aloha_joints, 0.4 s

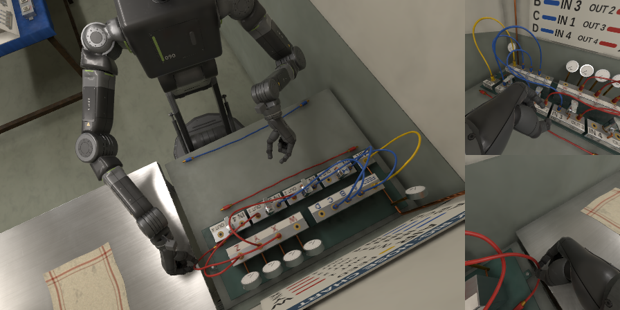R joints 61 27 -63 56 46 -47 93, 701 -203 86, 30 59 -75, 69 -68 -26, 0, tips 15 37 125, 16 56 126, 6 43 74, -10 40 66, -22 39 60. L joints 20 34 -28 128 6 -83 101, 483 180 184, 50 -48 -72, -69 -72 0, 13, tips 15 -27 124, 15 -66 125, 7 -43 74, -10 -40 66, -21 -39 60. Torso joints 390. Base. Camera 775 -21 1076, -37 7 -93, 34 94 -7
[0.345, 0.589, -0.481, 2.235, 0.098, -1.451, 1.769, 0.13, 0.015, -0.027, 0.124, 0.015, -0.066, 0.125, 0.007, -0.043, 0.074, -0.010, -0.040, 0.066, -0.021, -0.039, 0.060, 1.065, 0.475, -1.099, 0.971, 0.804, -0.818, 1.625, 0.00, 0.015, 0.037, 0.125, 0.016, 0.056, 0.126, 0.006, 0.043, 0.074, -0.010, 0.040, 0.066, -0.022, 0.039, 0.060, 0.390, 0.000, 0.000, 0.000]

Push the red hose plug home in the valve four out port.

[0.345, 0.589, -0.481, 2.235, 0.098, -1.451, 1.769, 0.13, 0.016, -0.026, 0.124, 0.015, -0.066, 0.126, 0.007, -0.043, 0.074, -0.010, -0.040, 0.066, -0.021, -0.039, 0.060, 1.065, 0.475, -1.099, 0.971, 0.804, -0.818, 1.625, 0.00, 0.015, 0.046, 0.124, 0.017, 0.047, 0.125, 0.006, 0.043, 0.074, -0.010, 0.040, 0.066, -0.021, 0.039, 0.059, 0.390, 0.000, 0.000, 0.000]
